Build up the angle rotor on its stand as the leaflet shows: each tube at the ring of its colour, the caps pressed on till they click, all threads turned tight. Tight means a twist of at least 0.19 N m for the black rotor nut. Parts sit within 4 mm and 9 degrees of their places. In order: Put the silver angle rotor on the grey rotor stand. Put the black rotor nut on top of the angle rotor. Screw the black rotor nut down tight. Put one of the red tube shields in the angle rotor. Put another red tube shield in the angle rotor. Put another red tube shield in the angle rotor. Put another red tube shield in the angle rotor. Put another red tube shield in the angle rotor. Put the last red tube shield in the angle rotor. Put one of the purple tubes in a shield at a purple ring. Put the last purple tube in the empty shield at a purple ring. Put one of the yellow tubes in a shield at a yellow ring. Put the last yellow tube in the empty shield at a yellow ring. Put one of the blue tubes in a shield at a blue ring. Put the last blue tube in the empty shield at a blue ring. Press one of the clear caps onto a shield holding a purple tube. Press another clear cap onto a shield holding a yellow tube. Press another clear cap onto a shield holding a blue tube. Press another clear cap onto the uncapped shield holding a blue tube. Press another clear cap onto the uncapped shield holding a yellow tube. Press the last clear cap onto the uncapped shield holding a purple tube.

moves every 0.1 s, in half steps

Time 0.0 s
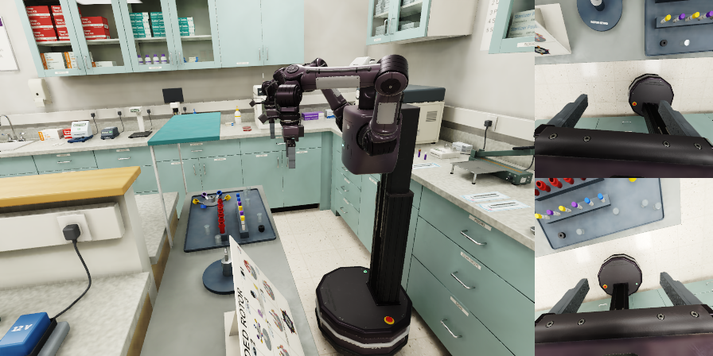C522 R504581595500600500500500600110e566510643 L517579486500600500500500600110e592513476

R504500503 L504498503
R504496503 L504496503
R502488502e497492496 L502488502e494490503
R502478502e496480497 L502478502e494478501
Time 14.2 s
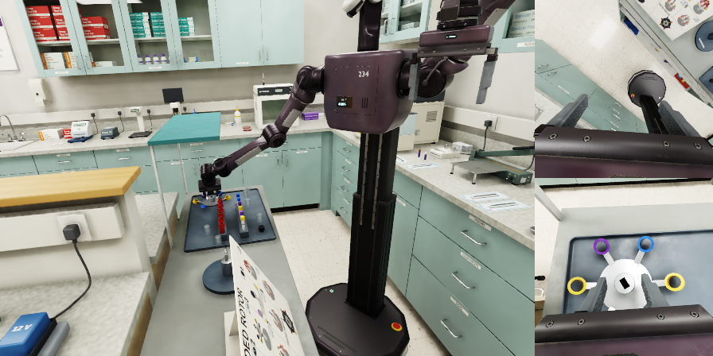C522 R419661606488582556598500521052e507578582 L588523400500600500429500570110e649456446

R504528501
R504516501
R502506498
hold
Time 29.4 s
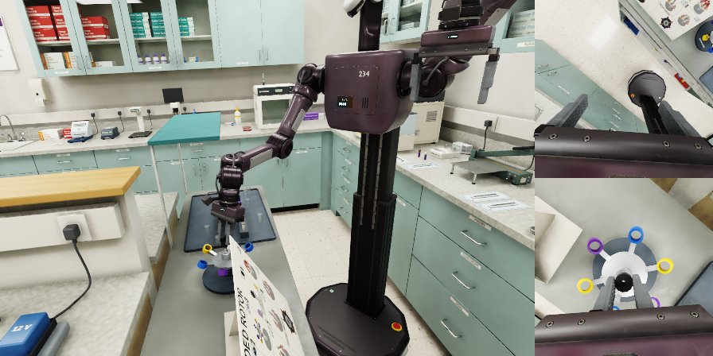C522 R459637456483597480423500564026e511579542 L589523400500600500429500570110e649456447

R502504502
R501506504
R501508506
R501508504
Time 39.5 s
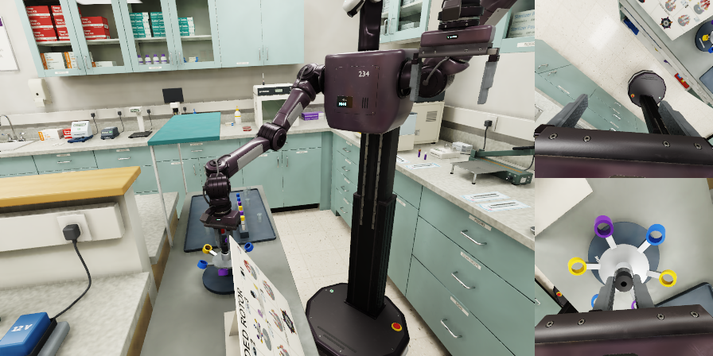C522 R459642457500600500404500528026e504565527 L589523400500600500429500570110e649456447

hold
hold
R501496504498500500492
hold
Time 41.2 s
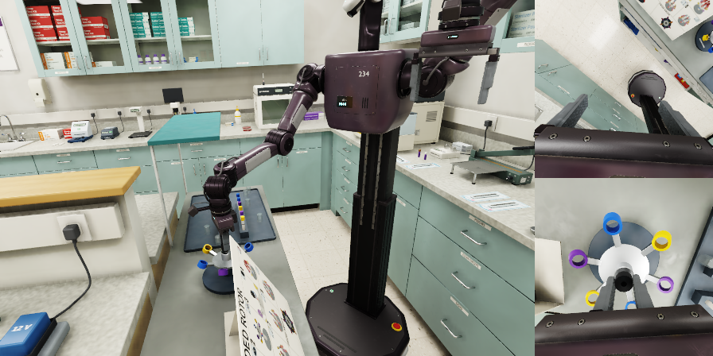C522 R459642457500600500470500595026e511571528 L589523400500600500429500570110e649456447

R502494502500596502500
R501494504500596500500
R501494504498598500500
R501494504498598500500
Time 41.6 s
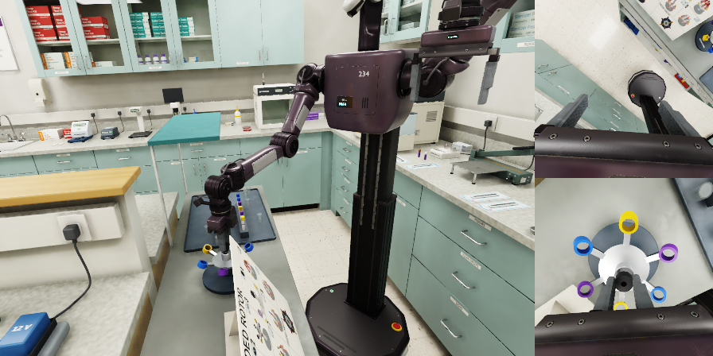C522 R459642457500600500543500590025e515574527 L589523400500600500429500570110e649456447

R501494504500596500500
R501496504500596500500
R501496504500596500500e502492486
R501496504500598500500
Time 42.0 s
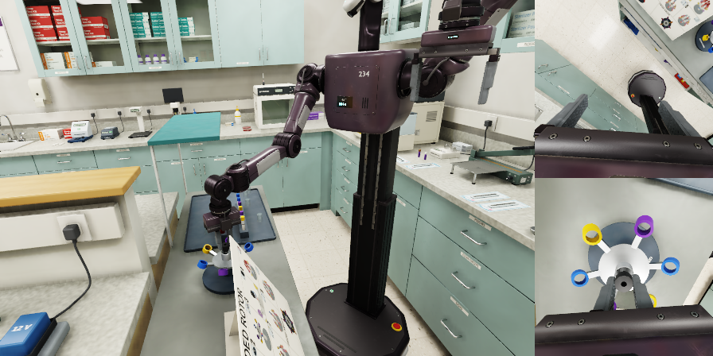C522 R459642457500600500593500537025e518574525 L589523400500600500429500570110e650456447

R501496504500598500504
R501496504500596500500
R501496504500596500500
R501496504500598500500
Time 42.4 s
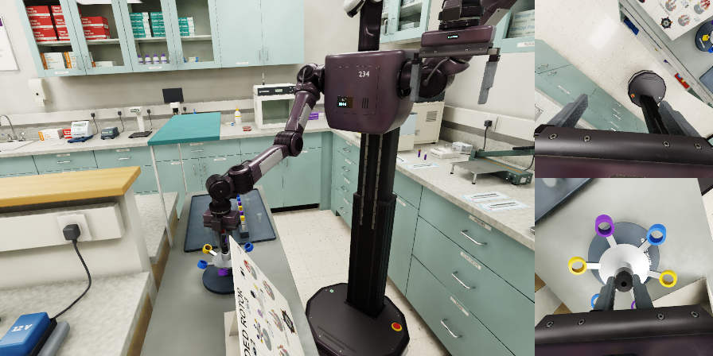C522 R459642457500600500593500463025e519572521 L589523400500600500429500570110e649456447

R501496504500598500500e497478475
R501496504500590500512
R501496504500560500500
R503498505500526500500
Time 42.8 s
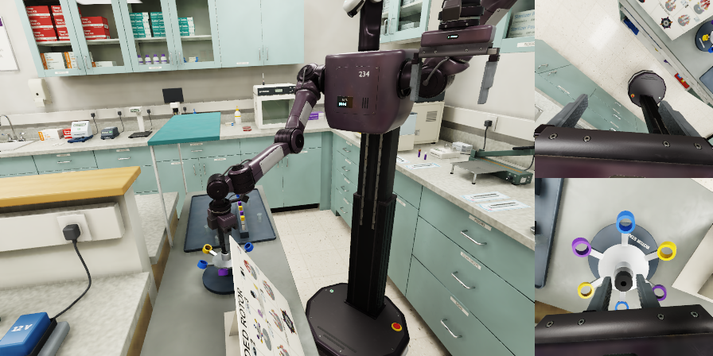C522 R459641456500600500561500421037e519568517 L589523400500600500429500570110e649456447

R501498504500508500500
hold
hold
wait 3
R501500506
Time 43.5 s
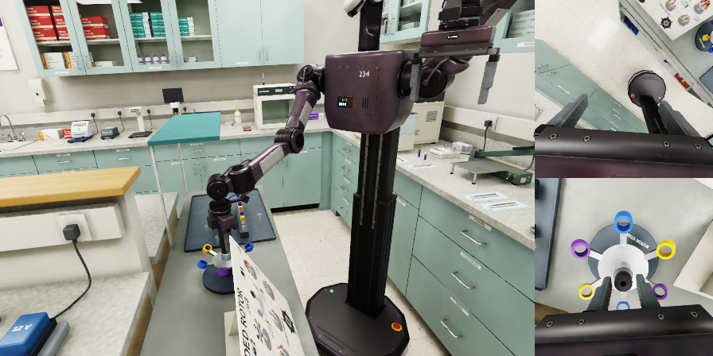C522 R459641456500600500558500419037e519568516 L589523400500600500429500570110e649456447

hold
hold
hold
R499498504500458502500
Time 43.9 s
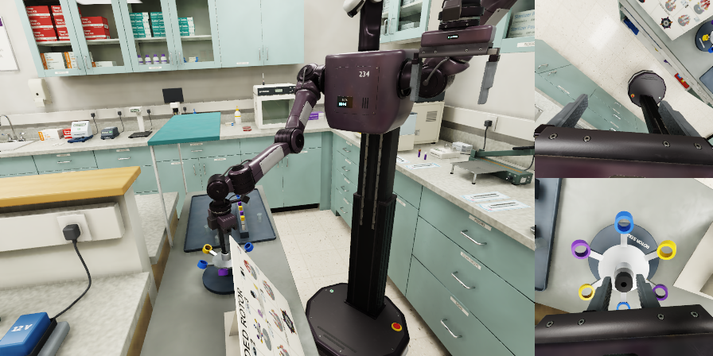C522 R459642457500600500562500421037e519568516 L589523400500600500429500570110e649456447

R500498502500416502500
R501498504500404500500
R501498504500402500500
R501500506500402500500
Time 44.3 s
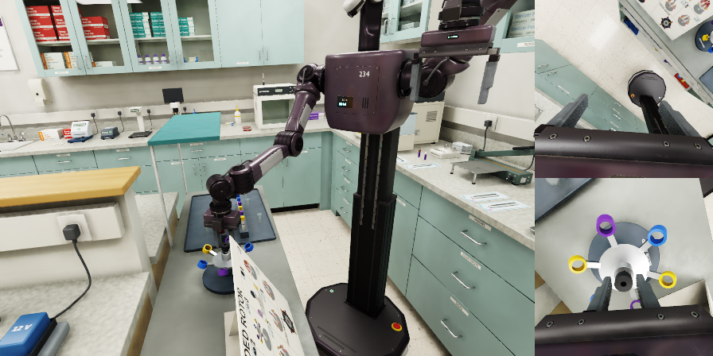C522 R459642457500600500597501475037e519572521 L589523400500600500429500570110e649456447

R499498504500402500500
R499498504500404498500
R502498502500404498500
R502498502498402500500
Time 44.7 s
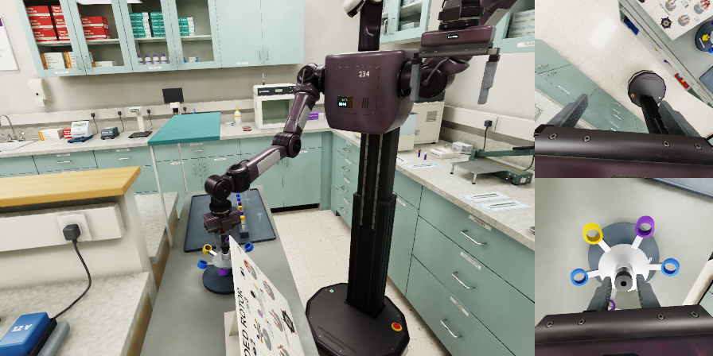C522 R459642456500600501588500547037e517574525 L589523400500600500429500570110e649456447

R499498504498402500500
R499498504500404500500
R501498504500404500500e475488505
R501498504500404498500
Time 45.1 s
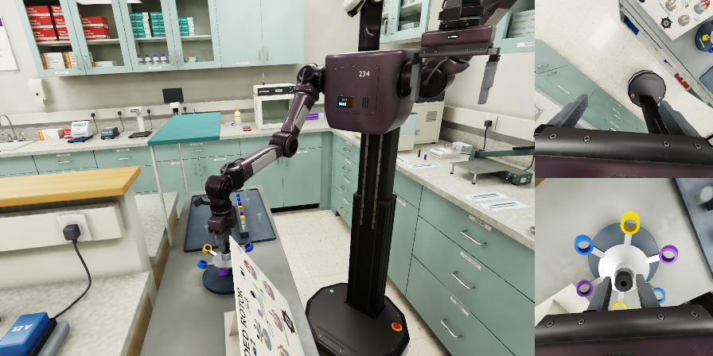C522 R459642457499600500532500595037e515574528 L589523400500600500429500570110e649456447

R499498504500402498500
R500498502498402498500
R502498502498404498500
R502496502500404500500
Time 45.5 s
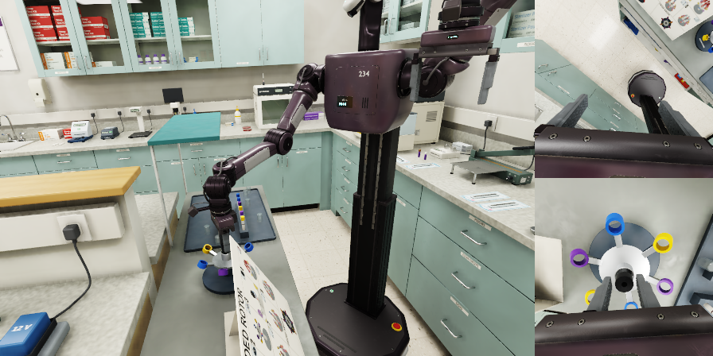C522 R459642456500600500450500587037e510571528 L589523400500600500429500570110e649456447

R501498504500402500500
R501498504500402500500
R501498506500410500482
R501498504500440498500
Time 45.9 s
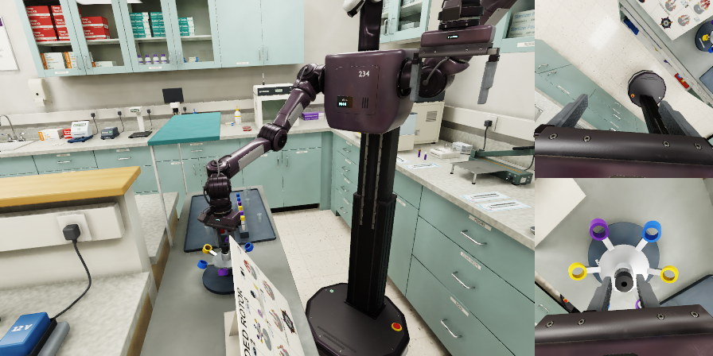C522 R459642457500600500406500534037e504566527 L589523400500600500429500570110e649456447

R501496504500474498500
hold
R501498504
R501498504500500500500
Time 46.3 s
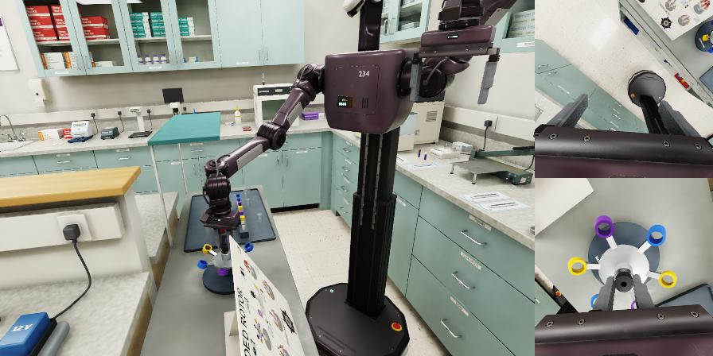C522 R459642457500600500404500528027e503565526 L589523400500600500429500570110e649456447

hold
R501498504500500500490
hold
hold
R501498504500542500500
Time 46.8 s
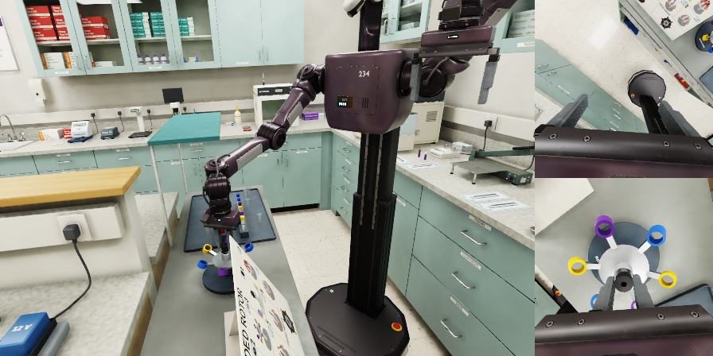C522 R459642457500600500405500531027e503565526 L589523400500600500429500570110e649456447

R501498504500584500500
R501498504500598502500
R501498504500598502500
R501498504500598500500
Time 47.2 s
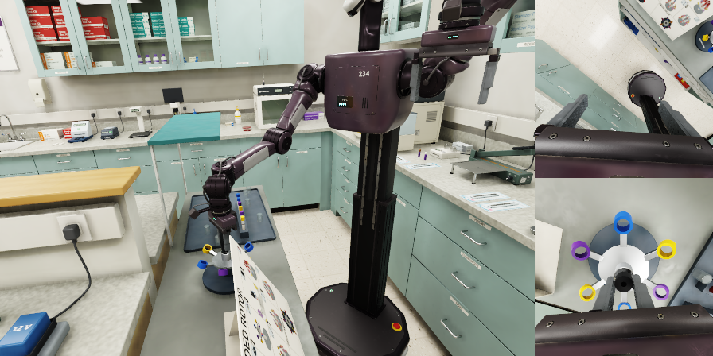C522 R459642457500600500444500583026e509570528 L589523400500600500429500570110e649456447

R501498504500598500500
R501498504500598500500
R501498504500596500500
R501498504500596500500
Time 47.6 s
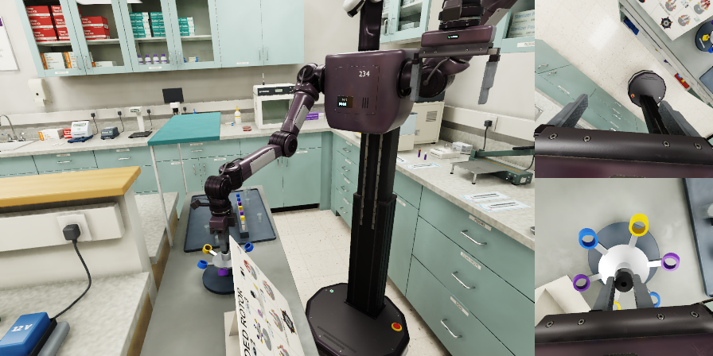C522 R459642457500600500525500597026e514573528 L589523400500600500429500570110e649456447

R501498504500596500500
R501498504500598500500
R501498504500598500500
R501498504500598500500e502494488
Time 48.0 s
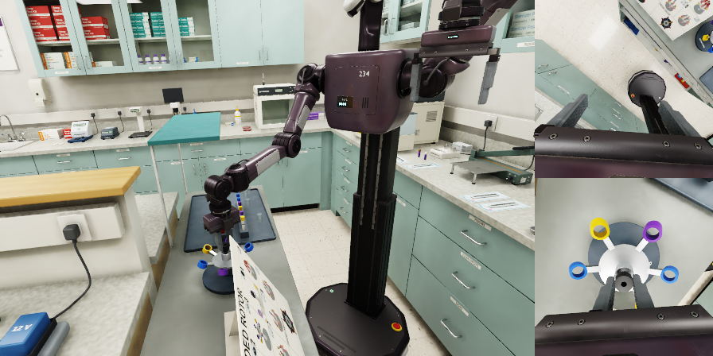C522 R459642457500600500585500553026e517574526 L589523400500600500429500570110e649456447

R501498504500596500500
R501498504500596500500
R501498504500598500500
R501498504500598500500
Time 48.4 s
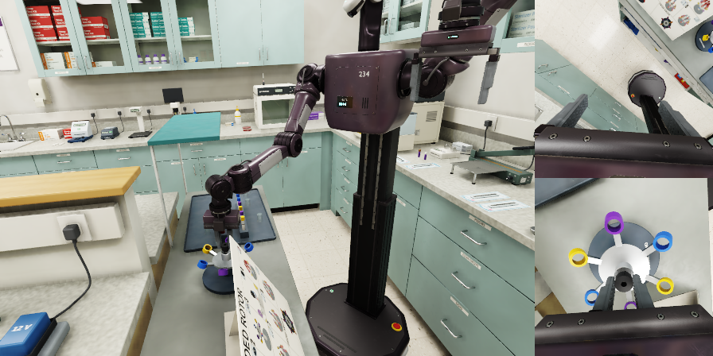C522 R459642457500600500598500481026e519573523 L589523400500600500429500570110e649456447

R501498504500596500500
R501498504500596500500
R501498504500592500510
R501498504500560500500
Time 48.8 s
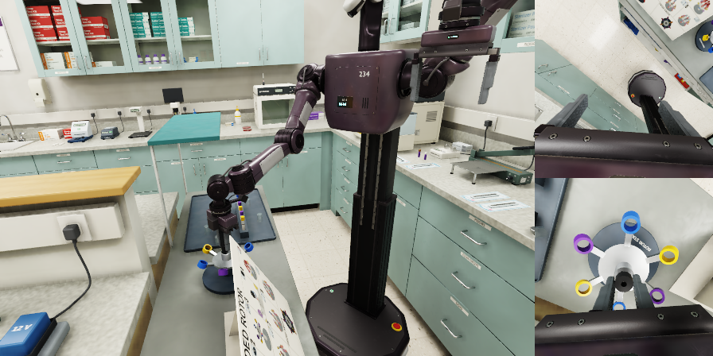C522 R459642457500600500563500423026e519568517 L589523400500600500429500570110e649456447

R501498504500526500500
R501496504500508500500
hold
hold
hold
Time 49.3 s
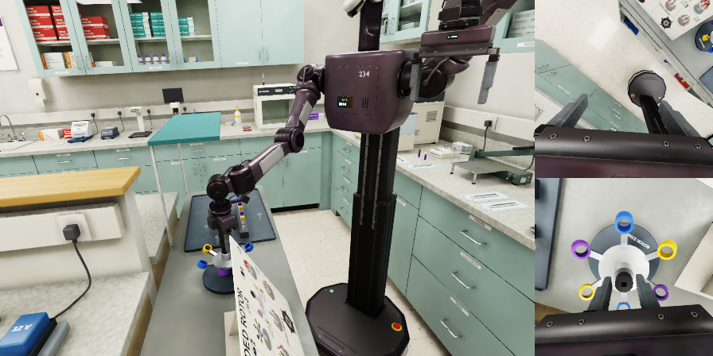C522 R459642457500600500558500419036e519567516 L589523400500600500429500570110e649456447

hold
hold
R499498504500458500500e496508514
R499500504500416500500
R501500506500404500500
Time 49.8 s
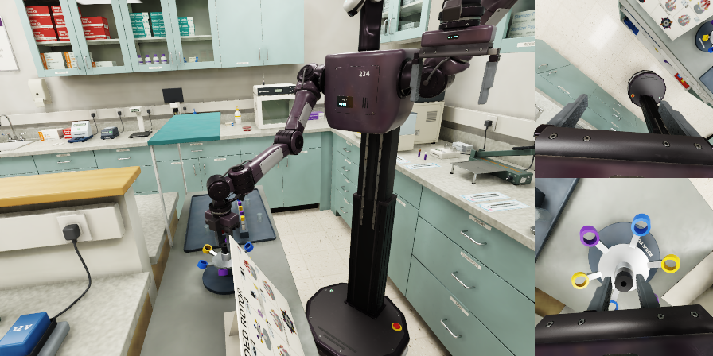C522 R459642457500600501586500448036e519570519 L589523400500600500429500570110e649456447

R501498504498402500500
R501498504498402500500
R501498504500402500500
R499498504500402500500
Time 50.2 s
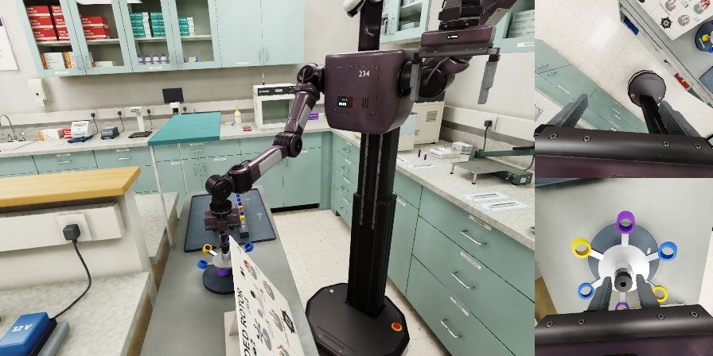C522 R459642457500600501598500522036e518573524 L589523400500600500429500570110e649456447

R500498502500404500500
R501498504500404500500
R501500504500404498500
R499500504498402498500
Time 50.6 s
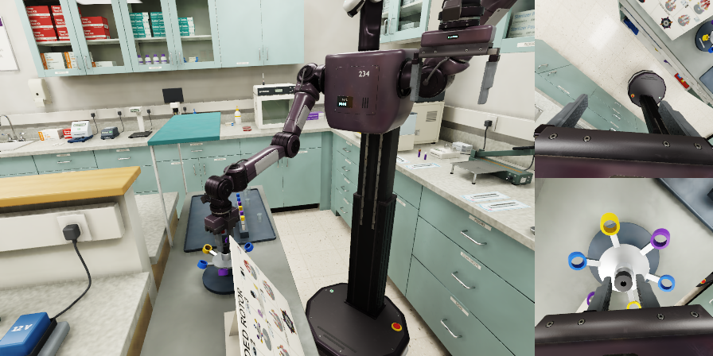C522 R459642457499600501564500577036e516574526 L589523400500600500429500570110e649456447

R499498504498402498500
R501498504500404500500e473486502
R502498502500404500500
R499498504500404500500
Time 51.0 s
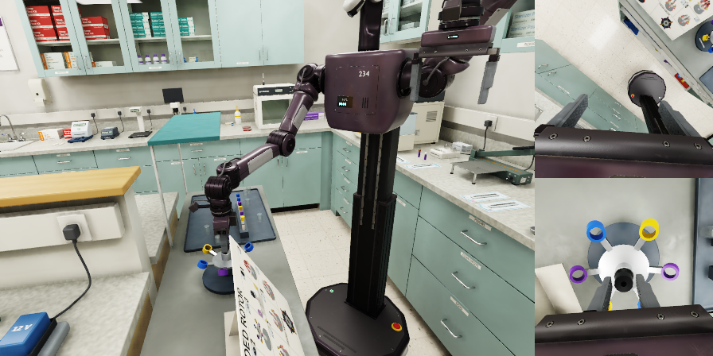C522 R459642457499600500485500599036e512573528 L589523400500600500429500570110e649456447

R502498502500402498500
R502496502500402498500
R501496504500402500500
R501498504498404500500
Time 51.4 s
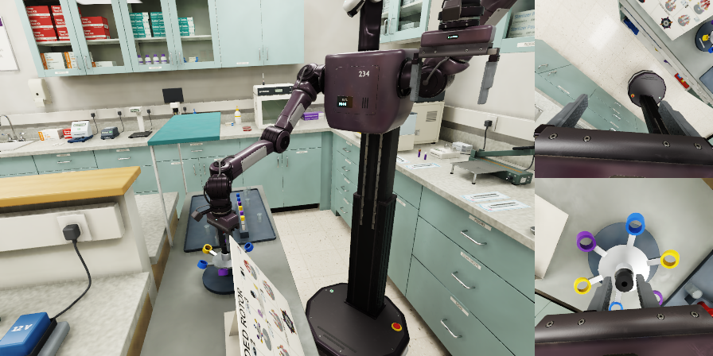C522 R459642456499600500427499568036e507568528 L589523400500600500429500570110e649456447

R501498504500410498483
R501498504500440498500
R499496504500472500500
hold
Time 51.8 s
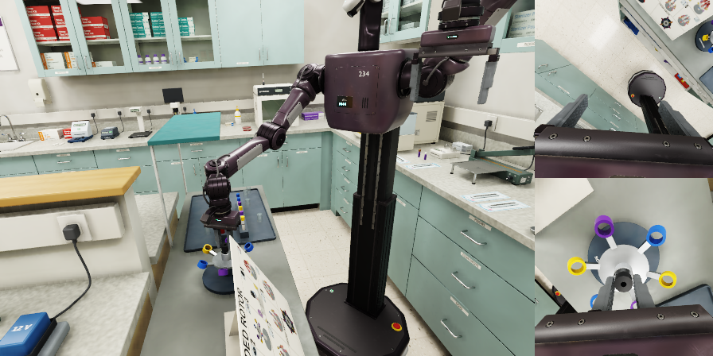C522 R459642457500600500404500527028e503565526 L589523400500600500429500570110e649456447

hold
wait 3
R501498504500500500490
R501498504500506500500
R502498502500542500500
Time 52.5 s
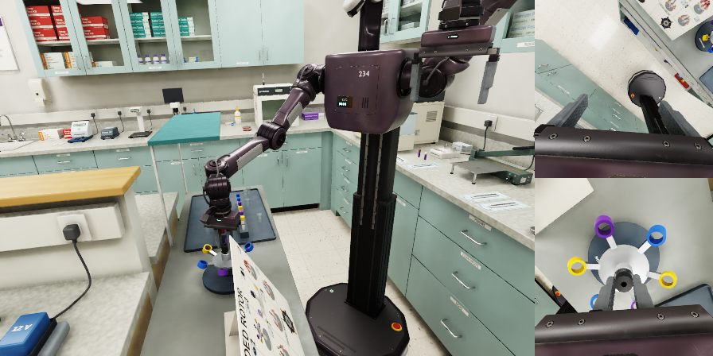C522 R459642457500600500404500527026e503565526 L589523400500600500429500570110e649456447

R502498502500580500500
R502498502498596500500
R502498502498598500500
R502498502500598500500
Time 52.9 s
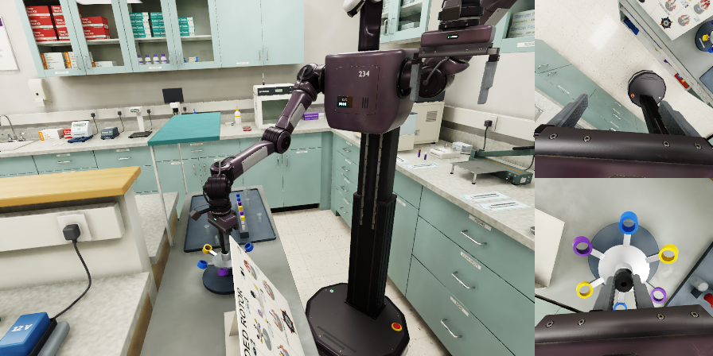C522 R459642457500600500443500582026e508570528 L589523400500600500429500570110e649456447

R502498502500598500500
R502498502500598500500
R501498504500598500500
R501498504500598502500
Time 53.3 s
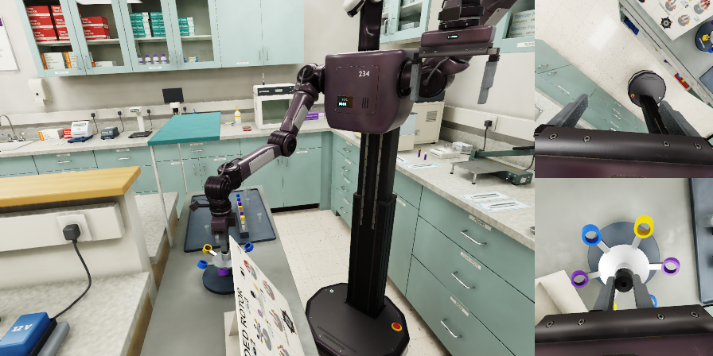C522 R459642457500600500515500599026e514573527 L589523400500600500429500570110e649456447

R501498504500598502500
R502498502500598500500
R502498502498596500500
R501498504498596500500e504494488
